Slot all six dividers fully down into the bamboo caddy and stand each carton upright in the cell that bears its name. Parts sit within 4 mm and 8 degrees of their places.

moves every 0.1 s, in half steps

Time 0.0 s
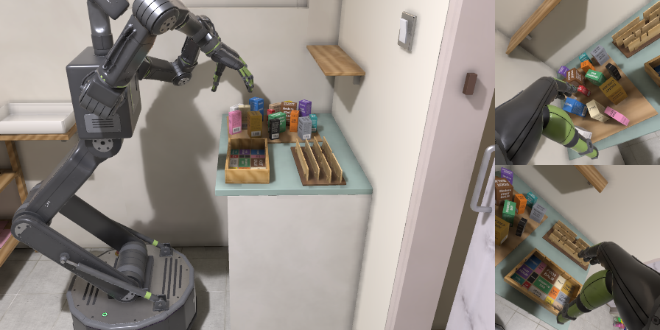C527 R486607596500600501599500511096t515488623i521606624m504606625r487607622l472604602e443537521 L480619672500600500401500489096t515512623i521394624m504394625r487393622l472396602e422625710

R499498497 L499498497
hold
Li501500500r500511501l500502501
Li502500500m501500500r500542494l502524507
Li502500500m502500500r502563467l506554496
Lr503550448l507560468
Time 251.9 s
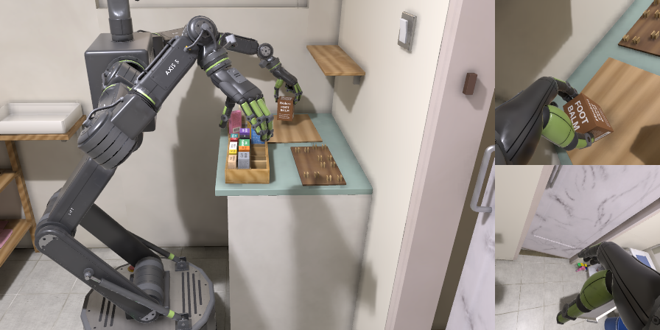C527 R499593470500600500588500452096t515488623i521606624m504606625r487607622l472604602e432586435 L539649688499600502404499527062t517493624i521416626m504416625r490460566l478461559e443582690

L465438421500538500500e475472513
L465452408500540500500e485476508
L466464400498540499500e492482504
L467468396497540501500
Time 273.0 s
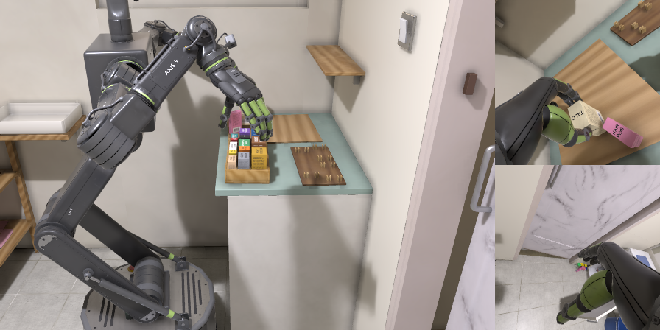C527 R498592470500600500588500452096t515488623i521606624m504606625r487607622l472604602e433586435 L496646676500600501400500493044t517484625i522425626m504425626r490460566l478461560e402582701

L527416444e541472497
L525430426500502500500e552468496
L519450411500504500500e559466493
L514466401
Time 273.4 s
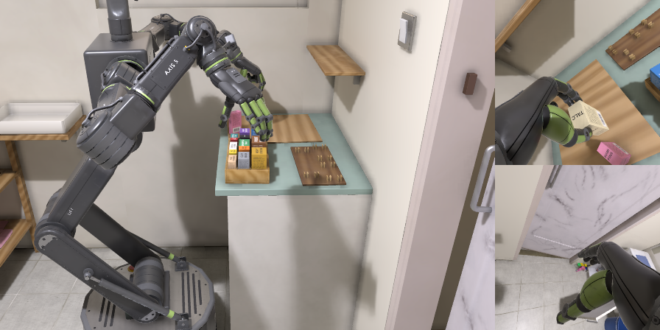C527 R499593470500600500588500452096t515488623i521606624m504606625r487607622l472604602e433585435 L502631661500600501400500495044t517484625i522425626m504425626r490460566l478461560e412575701

L509476398500502500500
L507482397500504500500
L506484394e584466469
L506484394500504500500e587462462
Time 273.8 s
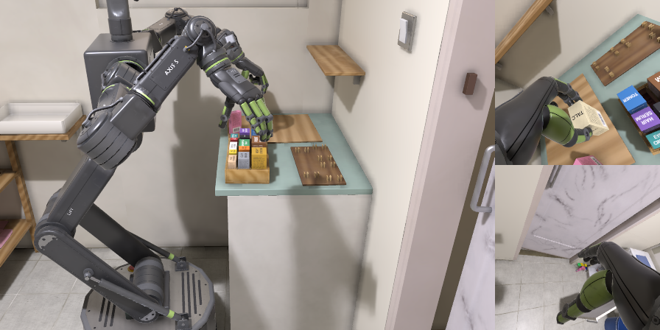C527 R499593470500600500588500452096t515488623i521606624m504606625r487607622l472604602e433586435 L504627638500600501400500497044t517484625i522425626m504425626r490460566l478461560e429569696

L506484394e590464452
L505484396500502500500e587468447
L505484396500504500500e587472436
L507486397e582472431
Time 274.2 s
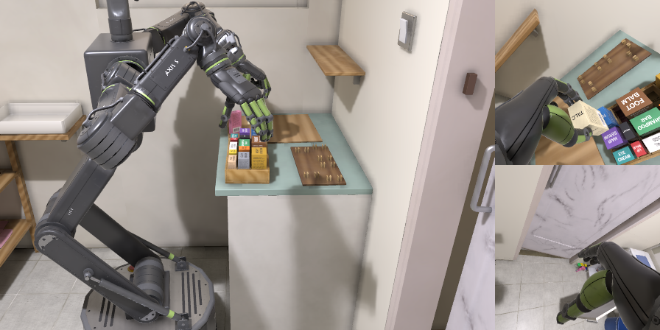C527 R499593470500600500588500452096t515488623i521606624m504606625r487607622l472604602e433585435 L505624618500600502400500499044t517484625i522425626m504425626r490460566l478461560e448561684

L507490397498504499500e579478423
L507494397e574482419
L507504399500504500500e569490413
L508516406500504500500e562502415
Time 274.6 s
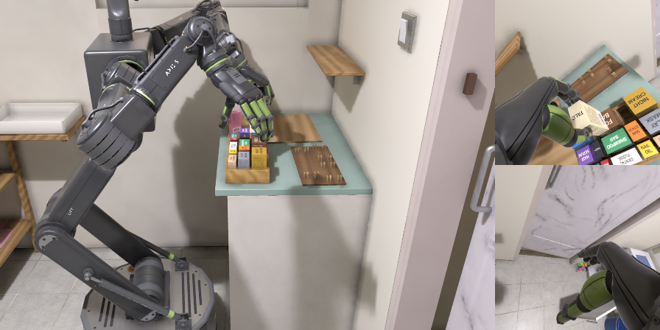C527 R499593469500600500588500452096t515488623i521606624m504606625r487607622l472604602e433585435 L507623592500600502400500502044t517484625i522425626m504425626r490460566l478461560e464557666

L507522429e546510433
L505522455498502499500
L502516482
hold
